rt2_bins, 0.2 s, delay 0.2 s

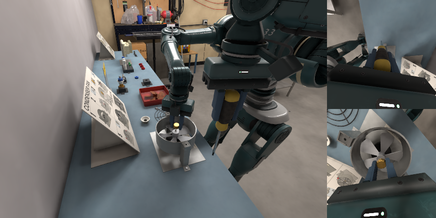R 432 62 117, 1 -1 -100, -76 65 -1, 24. L 411 270 312, 0 0 -100, 96 -28 0, 29. Base. Camera 623 483 508, -26 -79 -56, -95 31 0

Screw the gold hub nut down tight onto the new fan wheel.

0 128 128 124 128 128 128 255 128 128 128 128 128 128 255 128 128 128
